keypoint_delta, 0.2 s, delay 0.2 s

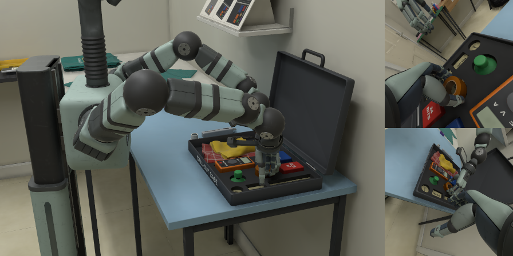R 168 550 1062, 0 100 1, 20 -1 98, 75, tips 13 -5 104, 17 83 105, 3 83 106, -11 84 102. L 198 633 1249, -5 100 -1, -30 0 95, 49, tips 12 -5 105, 17 -65 105, 3 -67 105, -11 -63 102. Base. Camera 1484, -1 37 93, 100 2 0

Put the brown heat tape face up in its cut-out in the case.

R500500500500500500500500500t500500500i500500500m500500500r500500500 L500504502504500486496500514t500482499i499509499m500506499r500502499 B500500500
